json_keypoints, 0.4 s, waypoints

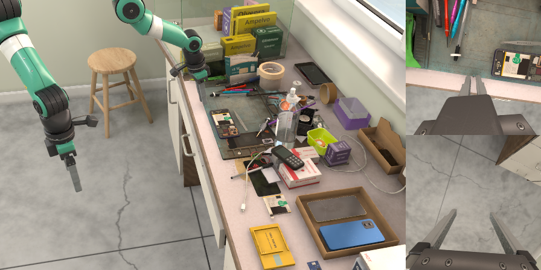R 336 -5 852, 1 2 -100, 98 21 1, 80. L -3 463 791, 1 18 -98, 99 16 4, 12. Base. Camera 1143 98 1616, -73 24 -64, 29 96 2
{"right": {"points": [334.6, -6.6, 972.1, 286.7, -15.0, 851.6, 384.6, 5.6, 852.7]}, "left": {"points": [-4.5, 441.1, 908.8, 12.4, 465.6, 791.5, -18.9, 460.7, 790.2]}, "base": [0.0, 0.0, 0.000]}

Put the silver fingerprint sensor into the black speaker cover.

{"right": {"points": [334.6, -6.6, 972.2, 286.7, -15.0, 851.7, 384.6, 5.6, 852.8]}, "left": {"points": [-4.9, 441.3, 904.6, 8.8, 465.9, 786.9, -15.1, 445.2, 784.0]}, "base": [-0.1, -0.1, 0.000]}
